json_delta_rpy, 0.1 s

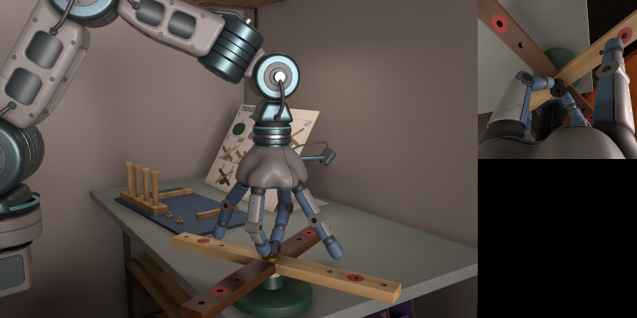R 437 -380 95, 0 1 -100, -94 -33 0, 24, tips 0 -21 156, 109 0 150, 0 22 156, -97 0 156. Camera -59 -867 353, 65 74 -17, 75 -66 -1

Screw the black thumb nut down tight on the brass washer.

{"arm": {"position": {"x": 0.1, "y": 0.1, "z": 0.0}, "grip": 0.17, "thumb": {"thumb_x": 0.0, "thumb_y": -1.1, "thumb_z": 0.0}, "middle": {"middle_x": 0.0, "middle_y": 3.3, "middle_z": 0.1}}}
